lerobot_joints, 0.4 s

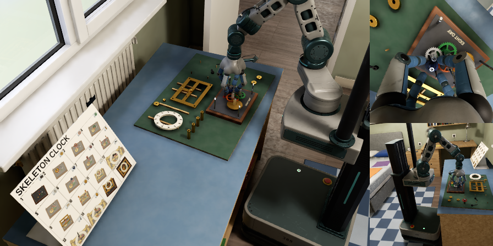R joints 57 -82 19 123 0 37 -59, 464 -7 82, 0 0 -100, 12 99 0, 45, tips 0 -31 158, 32 0 157, 0 34 157, -31 0 158. Torso joints 524. Base. Camera -13 1253 1139, 35 -62 -70, -87 -49 0
{"j1.pos": 57.3, "j2.pos": -81.5, "j3.pos": 19.4, "j4.pos": 122.6, "j5.pos": 0.5, "j6.pos": 37.2, "j7.pos": -59.5, "grip.pos": 28, "thumb_x.pos": 0.0, "thumb_y.pos": -30.6, "thumb_z.pos": 157.6, "index_x.pos": 31.9, "index_y.pos": 0.0, "index_z.pos": 157.3, "middle_x.pos": 0.0, "middle_y.pos": 33.6, "middle_z.pos": 157.1, "ring_x.pos": -30.9, "ring_y.pos": 0.0, "ring_z.pos": 157.7, "t1.pos": 523.6, "forward.pos": 0.0, "left.pos": 0.0, "turn_left.pos": 0.0}

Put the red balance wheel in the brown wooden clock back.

{"j1.pos": 57.3, "j2.pos": -81.0, "j3.pos": 15.7, "j4.pos": 122.0, "j5.pos": 0.5, "j6.pos": 41.4, "j7.pos": -59.2, "grip.pos": 26, "thumb_x.pos": 0.0, "thumb_y.pos": -31.3, "thumb_z.pos": 157.6, "index_x.pos": 30.3, "index_y.pos": 0.0, "index_z.pos": 157.6, "middle_x.pos": 0.0, "middle_y.pos": 30.2, "middle_z.pos": 157.3, "ring_x.pos": -31.3, "ring_y.pos": 0.0, "ring_z.pos": 157.7, "t1.pos": 523.7, "forward.pos": 0.0, "left.pos": 0.0, "turn_left.pos": 0.0}
